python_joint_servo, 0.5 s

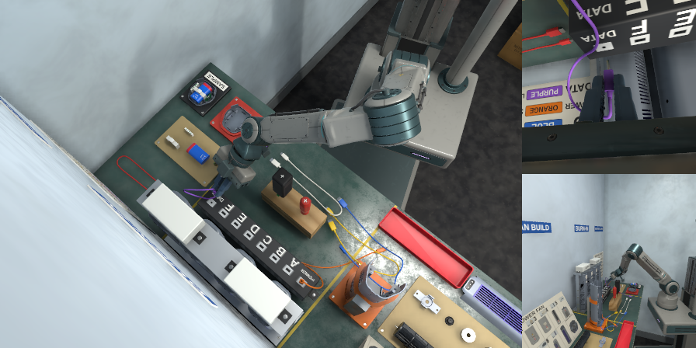R joints -5 44 -62 120 116 44 -104, 509 -366 156, 61 -34 -71, 50 87 2, 10. Torso joints 464. Camera 804 -52 1351, -30 -17 -94, -37 93 -5
arm.servo_j([-0.093, 0.774, -1.086, 2.100, 2.019, 0.764, -1.813])
arm.gripper.move(0.010)
torso.move(0.464)

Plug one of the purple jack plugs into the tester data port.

arm.servo_j([-0.064, 0.830, -1.054, 2.059, 2.068, 0.774, -1.822])
arm.gripper.move(0.000)
